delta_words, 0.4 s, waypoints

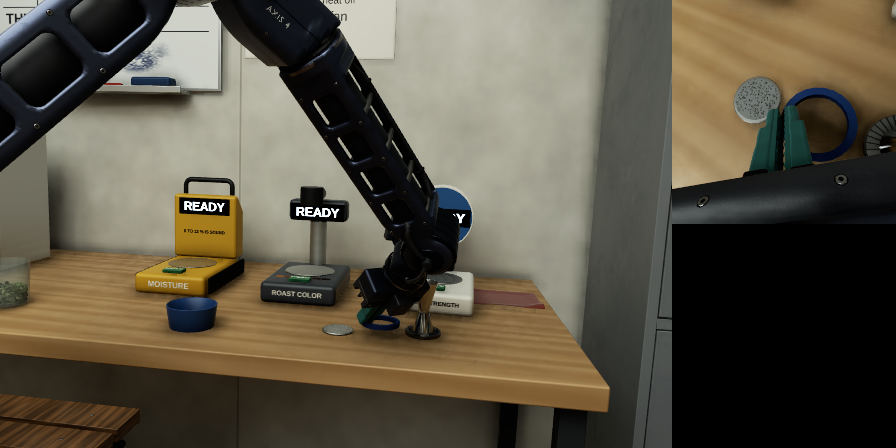R 63 295 999, -37 71 60, 86 2 50, 4. Camera 1231, 0 13 99, 100 -3 0

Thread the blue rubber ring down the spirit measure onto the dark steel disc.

R right 2 up 78 near 1 tipnear 3 tipleft 4 close 4
